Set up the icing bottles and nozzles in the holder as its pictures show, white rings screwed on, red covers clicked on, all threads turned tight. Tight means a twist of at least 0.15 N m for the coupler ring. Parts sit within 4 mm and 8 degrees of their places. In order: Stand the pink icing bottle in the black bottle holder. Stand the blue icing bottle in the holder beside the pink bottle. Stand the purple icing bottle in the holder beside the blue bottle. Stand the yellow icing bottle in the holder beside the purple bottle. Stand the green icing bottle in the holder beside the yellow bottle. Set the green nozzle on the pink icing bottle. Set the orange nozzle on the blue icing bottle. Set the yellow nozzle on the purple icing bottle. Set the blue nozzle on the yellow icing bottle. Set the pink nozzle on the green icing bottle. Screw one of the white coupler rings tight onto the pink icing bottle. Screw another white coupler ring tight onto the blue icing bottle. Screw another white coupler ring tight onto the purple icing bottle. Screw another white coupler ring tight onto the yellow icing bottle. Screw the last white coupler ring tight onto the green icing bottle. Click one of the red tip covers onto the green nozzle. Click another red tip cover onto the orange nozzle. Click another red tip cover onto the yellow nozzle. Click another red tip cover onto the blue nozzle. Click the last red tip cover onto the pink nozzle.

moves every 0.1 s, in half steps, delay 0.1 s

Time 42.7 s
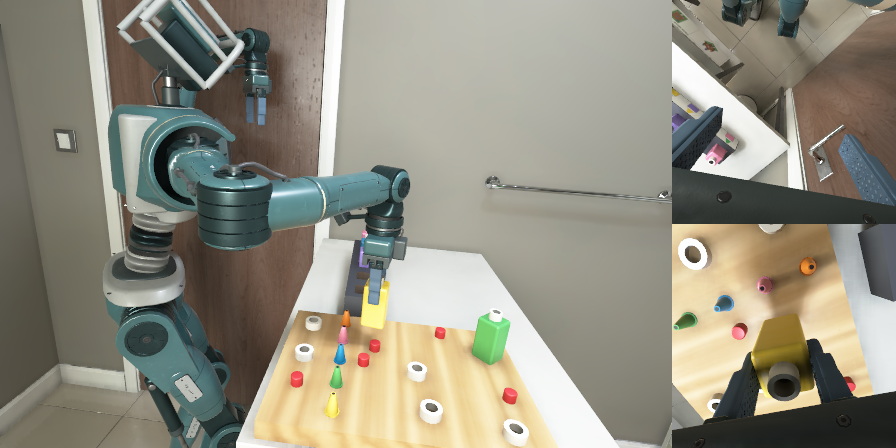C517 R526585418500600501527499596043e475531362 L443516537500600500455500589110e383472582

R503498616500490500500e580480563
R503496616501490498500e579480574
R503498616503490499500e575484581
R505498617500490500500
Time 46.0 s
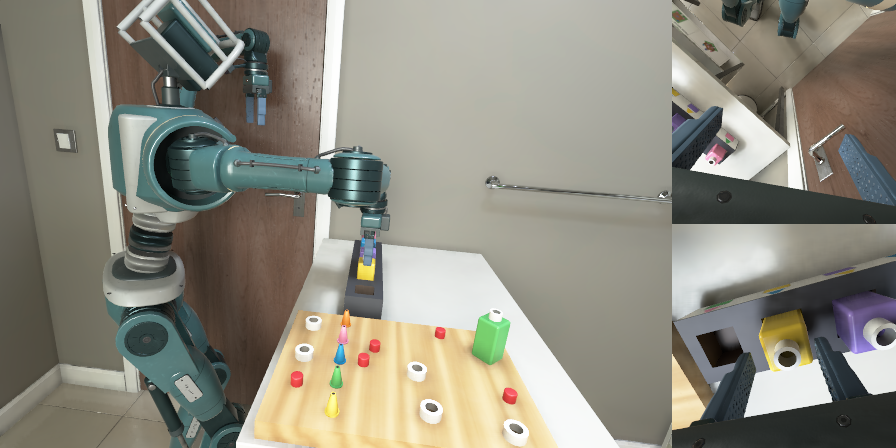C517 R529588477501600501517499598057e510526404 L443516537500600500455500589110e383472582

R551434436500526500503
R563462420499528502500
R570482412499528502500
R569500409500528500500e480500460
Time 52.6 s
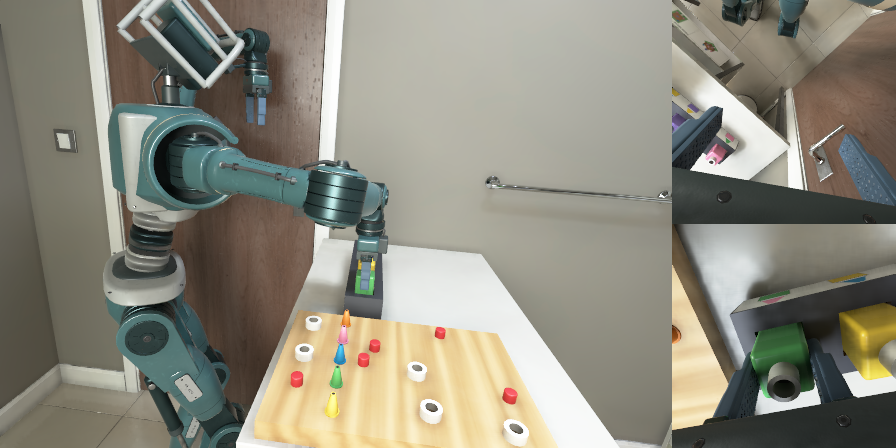C517 R525601460501600501511499599043e503532388 L443516537500600500455500589110e383471582

hold
hold
R500498500
R500486500
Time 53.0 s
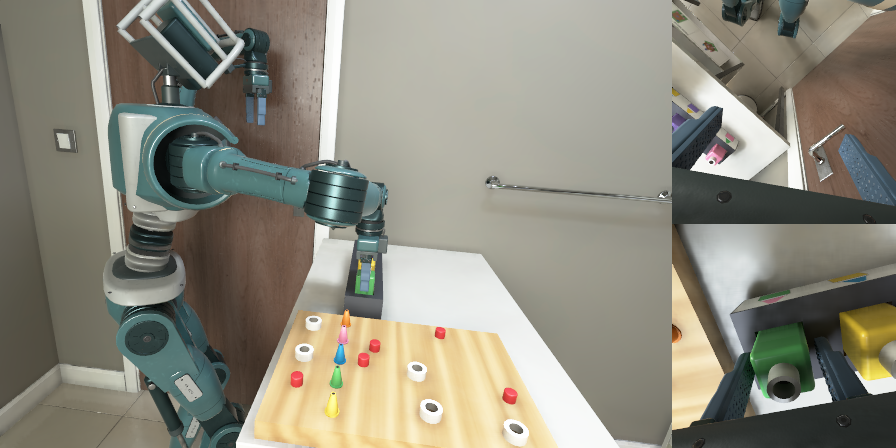C517 R525601460501600500511500599057e503532389 L443516537500600500455500589110e383471582

R500470500
R499444493502504501500e490476488
R497422480502506501500
R490422454500508500500
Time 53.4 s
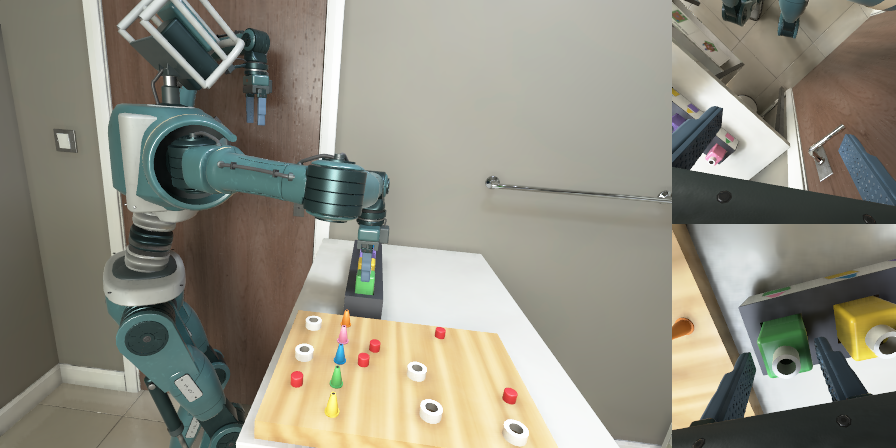C517 R525592459501600501513499599057e502529387 L443516538500600500455500589110e383471582

R485438429499510502478
R481464409499512502500
R477488400499512502500
R477506396500512500500
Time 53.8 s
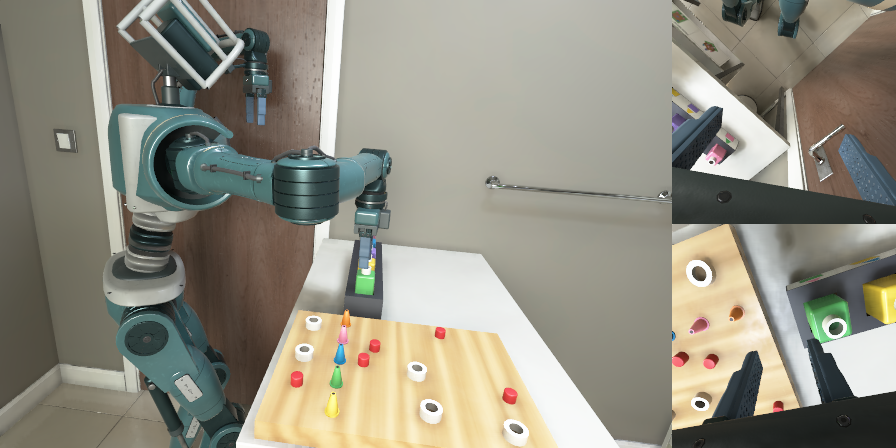C517 R521581440501600501521499598035e489528372 L443516537500600500455500589110e383471582

R479516397500510500500
R478522399499510502500
R476524398499512502500
R476524398499512502500e406522461
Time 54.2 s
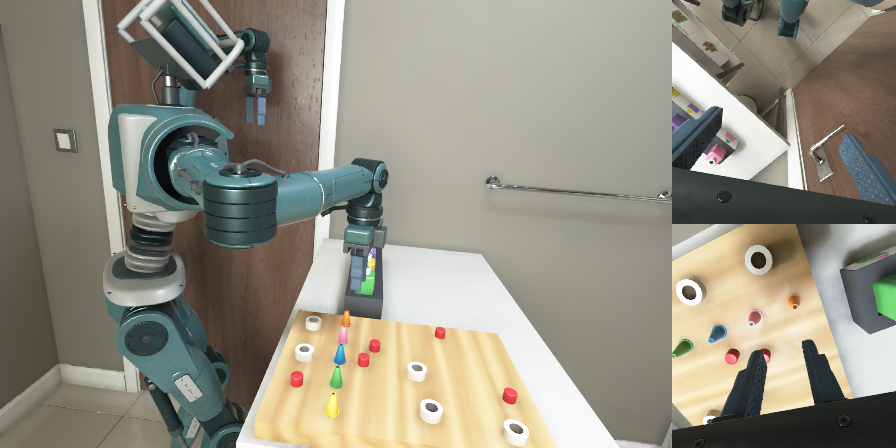C517 R517585419501600501529498596035e469532359 L443516537500600500455500589110e383471582

R476524398500512500500
R479526401500512500500
R479530401499510502500
R479538406499510502500
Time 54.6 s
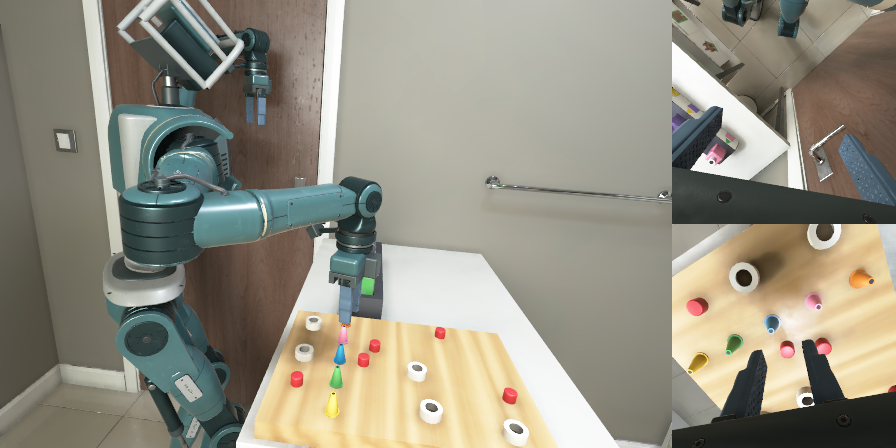C517 R513590400501600502536498593035e454535354 L442516537500600500455500589110e383471582

R480544416500510500500e436510494
R486542444498508499500
R494536472
R498522490
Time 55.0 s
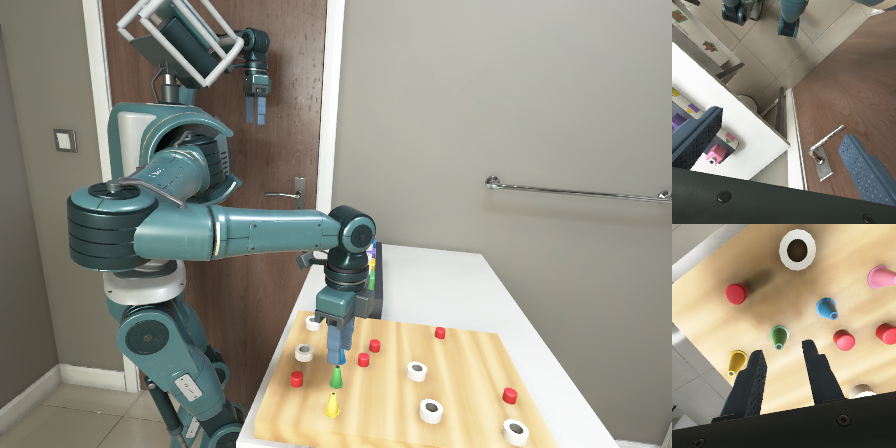C517 R509600385501600502542498591035e441536352 L442516537500600500455500589110e383471582

hold
hold
hold
R499520502
R499540502
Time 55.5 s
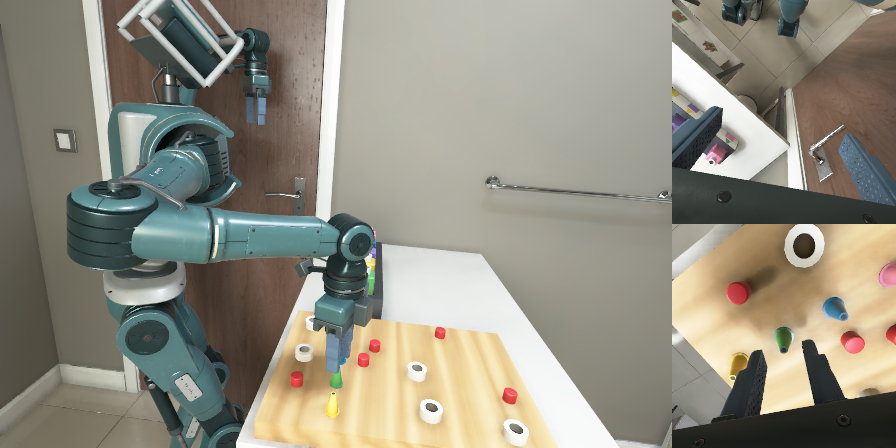C517 R509601385501600501542498591035e441536352 L443516537500600500455500589110e383471582

R498546499
R500538500e509502500
R500522500e506504501
Re502504501
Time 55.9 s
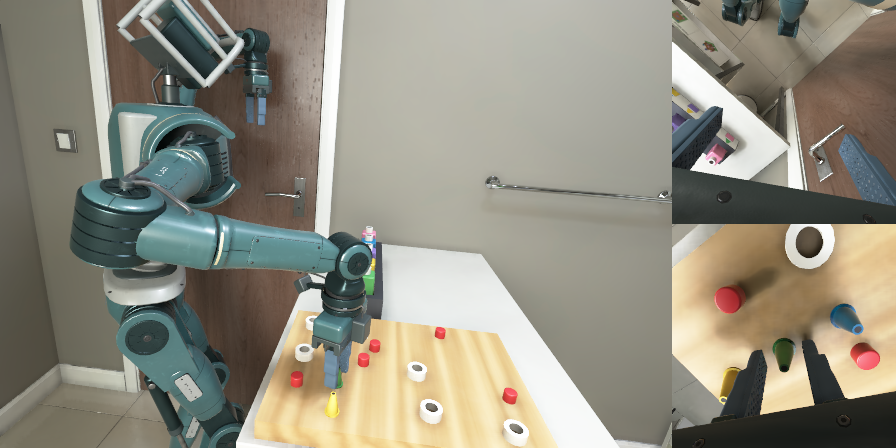C517 R509610385501600501542499591035e443536352 L443516537500600500455500589110e383472582

hold
R500500500502500501475
hold
hold
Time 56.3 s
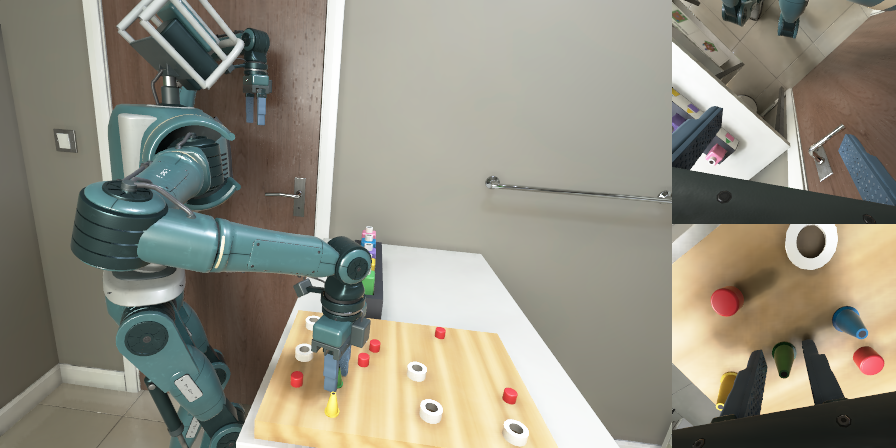C517 R509610385500600502542498591034e443536352 L442516537500600500455500589110e383471582

hold
hold
hold
hold
R500500500500500500493
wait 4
R500490500
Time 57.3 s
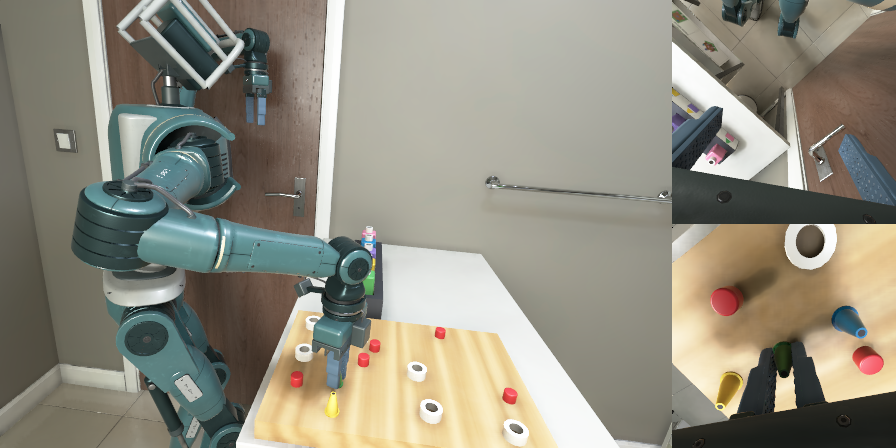C517 R509610385500600502542498591016e443536352 L443516537500600500455500589110e383471582

R499476502
R500454509
R503436520e502506501
R511430548500502500500
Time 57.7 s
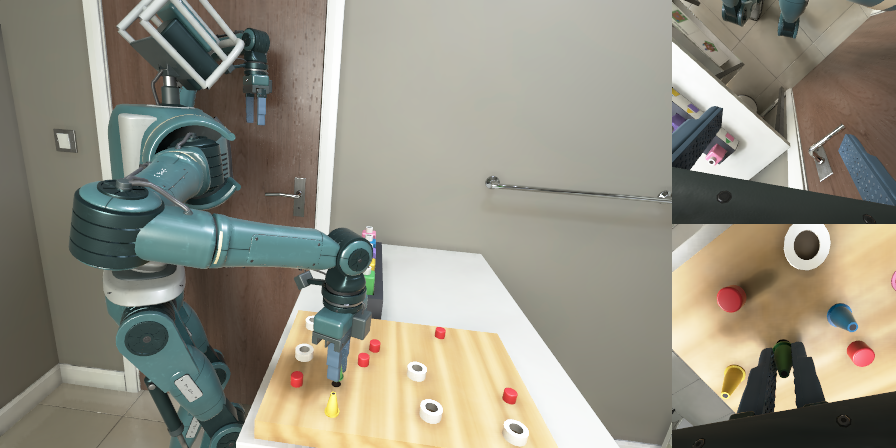C517 R509605385501600502542498591016e442535352 L443516537500600500455500589110e383471582

R516434578
R517448599
R519464608
R521476612
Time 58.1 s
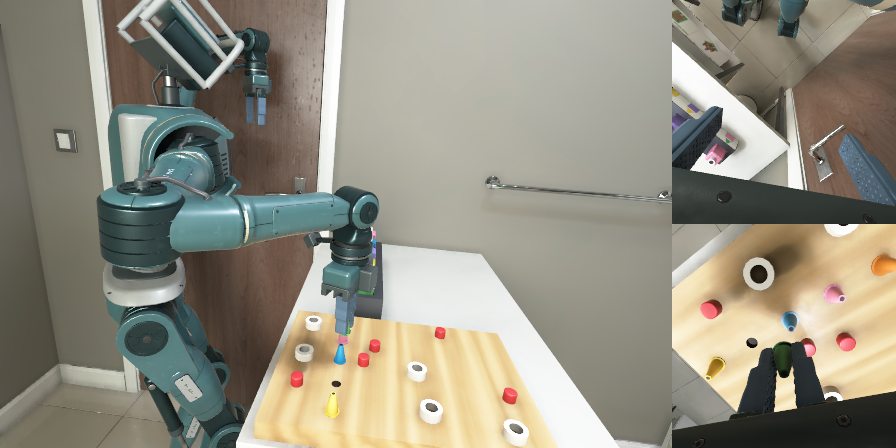C517 R512590403500600502543498590016e456534354 L443516537500600500455500589110e383471582

R520482614
R520486614501500498500
R519486616
R519486613
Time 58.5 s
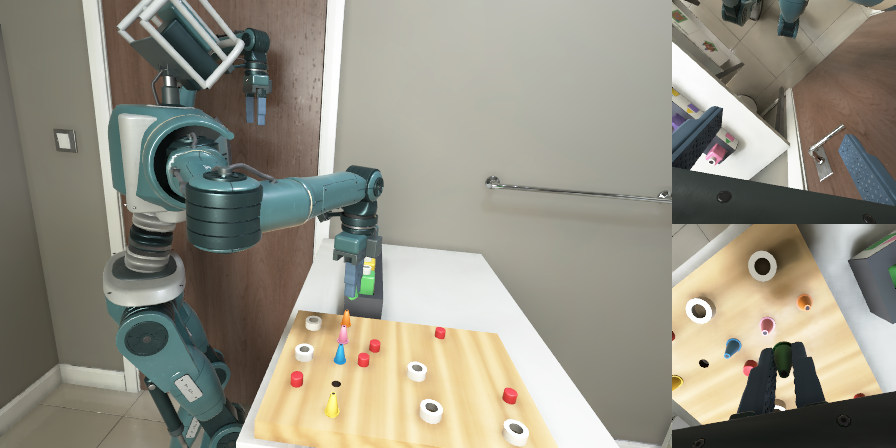C517 R515587424500600501543499590016e473531361 L443516537500600500455500589110e383471582

R519486613e595476573 Le500500500
R519486613
R520484614
R519486616
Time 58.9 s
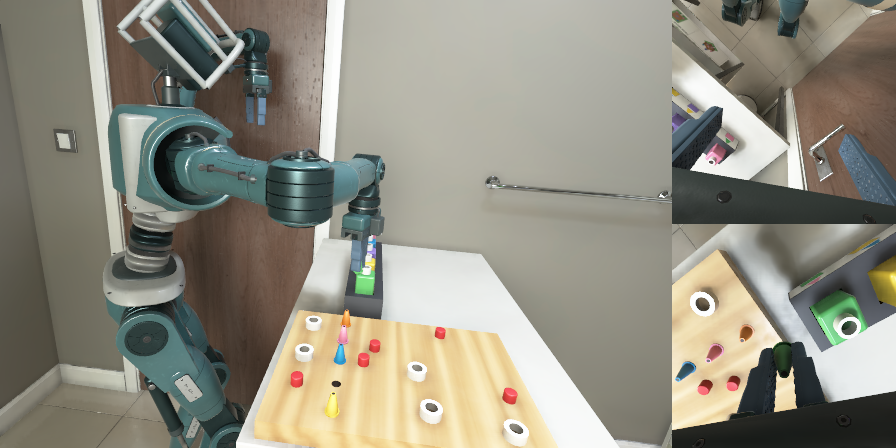C517 R519583447500600501543499590016e493527376 L443516537500600500455500589110e383471582

R519486616
R519486613
R519486613e545478606
R519486613e536482606
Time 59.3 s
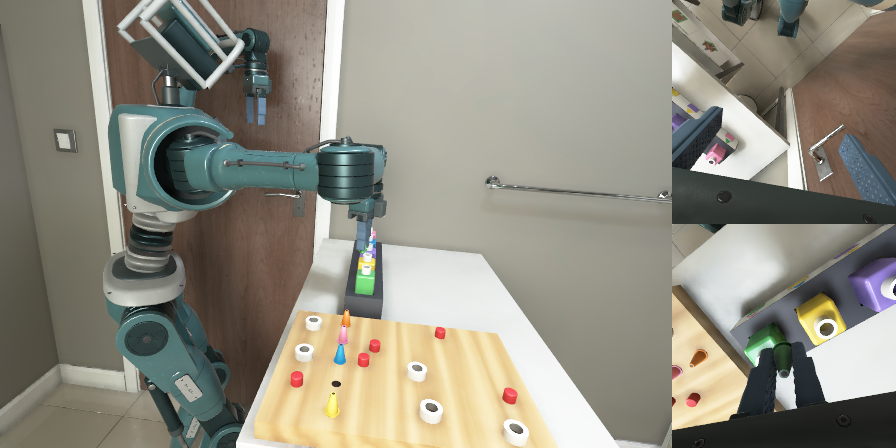C517 R523580475500600501543499590016e510522403 L443516537500600500455500589110e383471582

R519484613e528488609
R518486615e519492611
R519486613
R519486613
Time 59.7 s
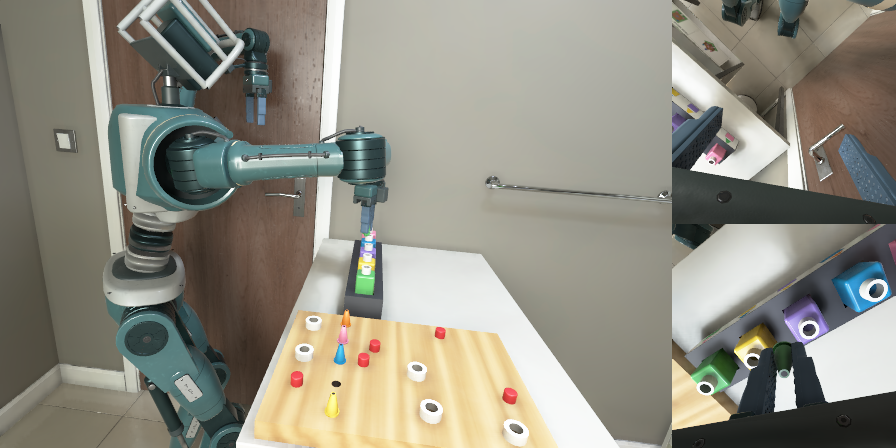C517 R527577499500600501543499590016e514520427 L443516537500600500455500589110e383471582

R519488613
R519492613
R519502611
R519520604
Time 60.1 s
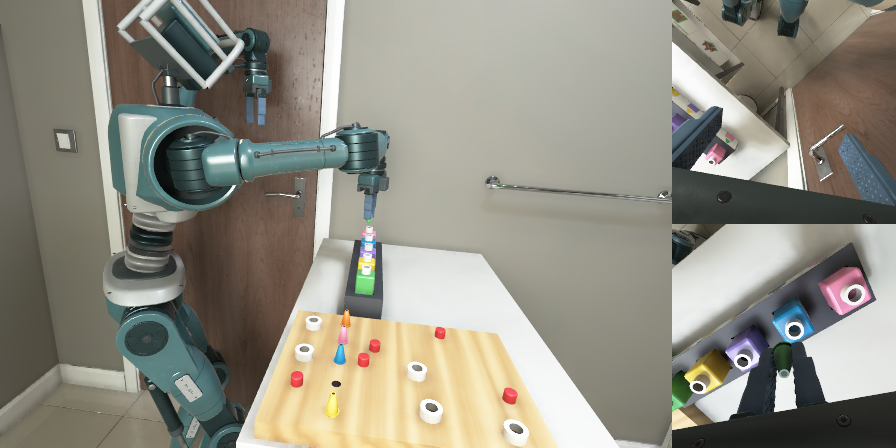C517 R531575523500600501543499590016e511521453 L443516537500600500455500589110e383471582

R516538591500498500500
R511546557
R508542524
R507526504
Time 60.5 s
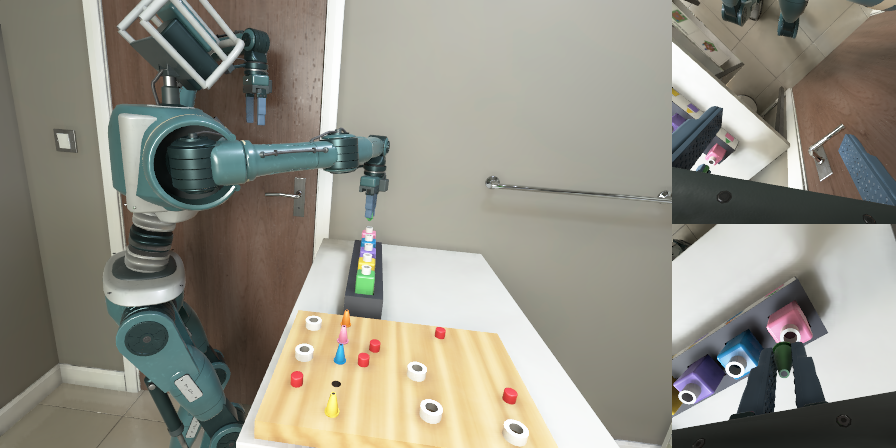C517 R533582539499600501542500591016e504527469 L442516538500600500455500589110e383471582

hold
hold
hold
R500506500
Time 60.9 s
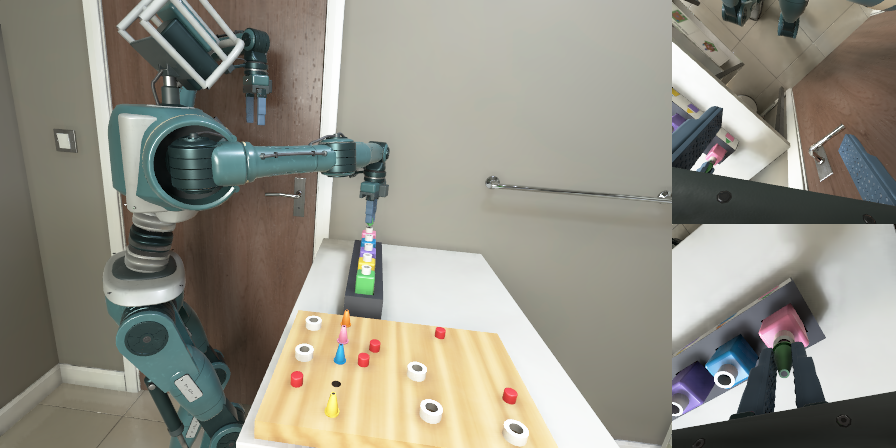C517 R534584539500600501542499591016e504527469 L443516537500600500455500589110e383471582

R500514500
R500518500
R500516500
R500510500
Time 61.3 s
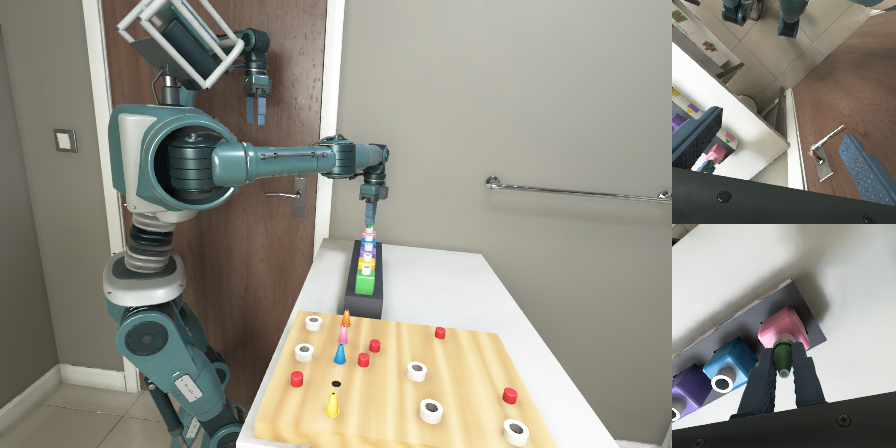C517 R534587539500600501542499591016e504529470 L443516537500600500455500589110e383471582

hold
hold
R501502498500500500514
hold
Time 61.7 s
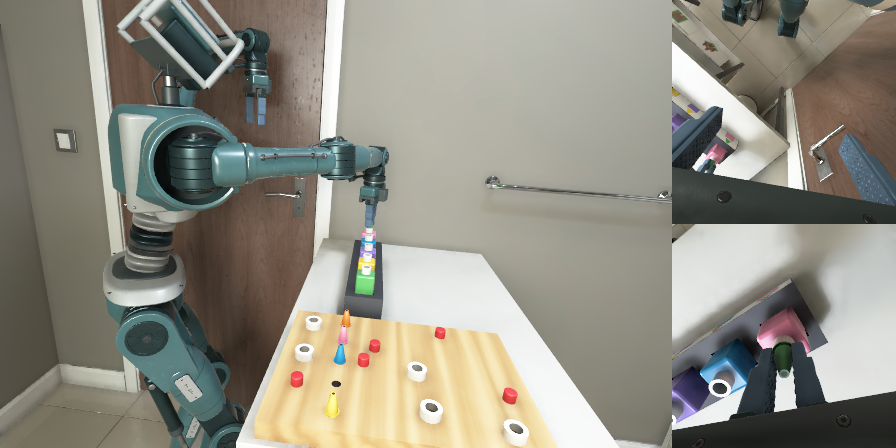C517 R534588539500600501542499591016e504529470 L442516537500600500455500589110e383471582

hold
hold
R499490502
R499472502
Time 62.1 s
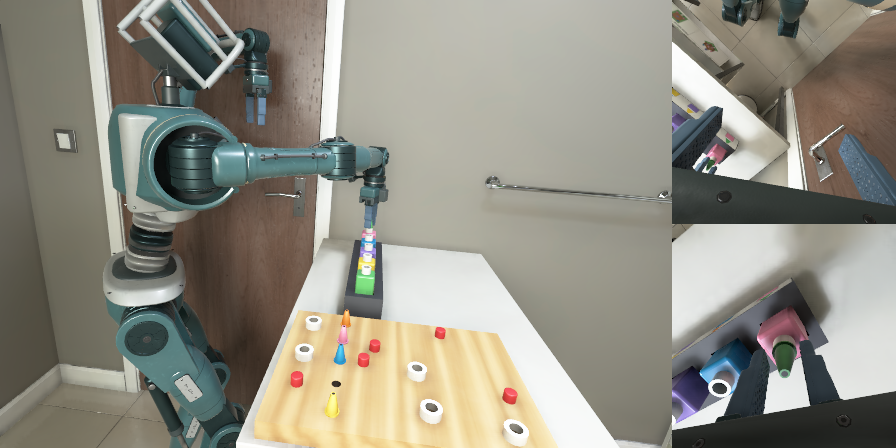C517 R534588539500600501542499591030e504529469 L443516537500600500455500589110e383471582

R497448492
R495426475
R492426446
R487448415
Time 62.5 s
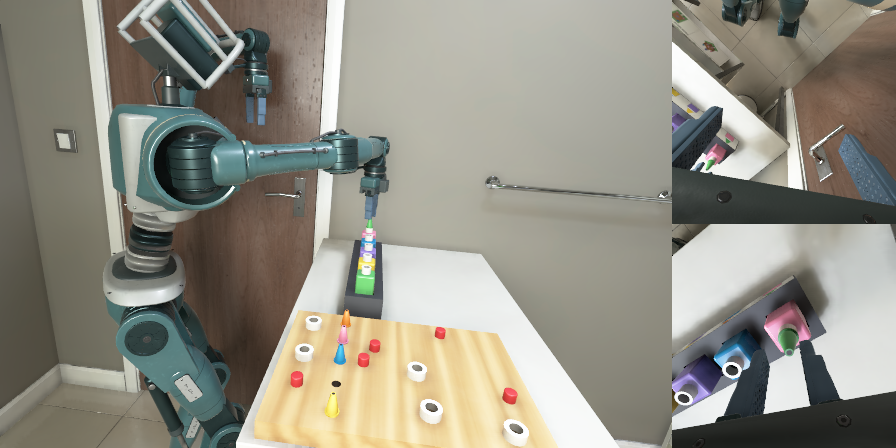C517 R533576536500600501542499591030e507521462 L443516538500600500455500589110e383471582

R482480394500500500505
R480500386
R478512385e518494377
R478520385
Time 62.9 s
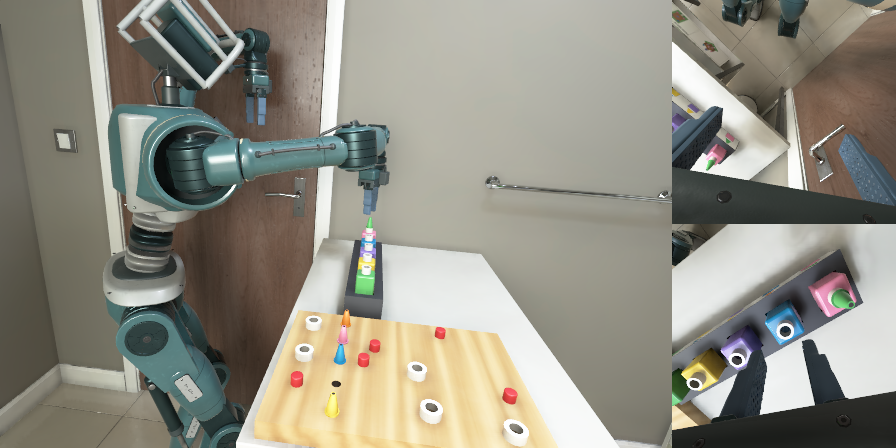C517 R530572517500600501542498591035e513519442 L443516537500600500455500589110e383471582

R478524385
R478524385
R478522385
R478522385
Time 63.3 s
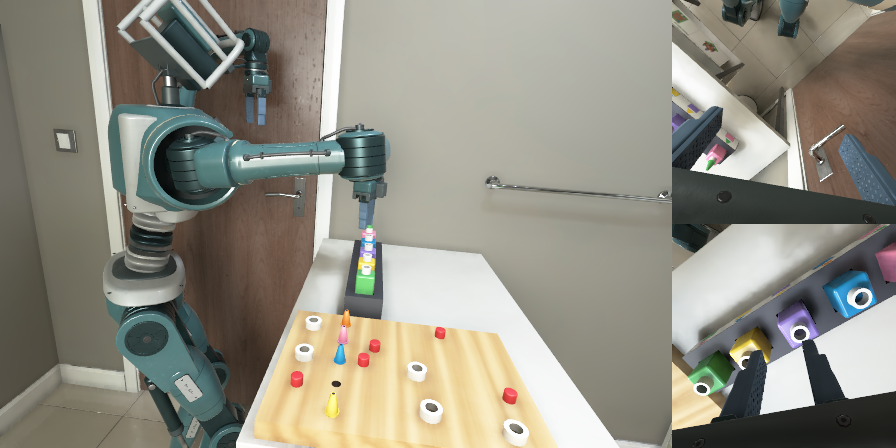C517 R525576490500600502542498591035e512521411 L443516537500600500455500589110e383471582

R478524385
R478524385
R480522386
R480522386
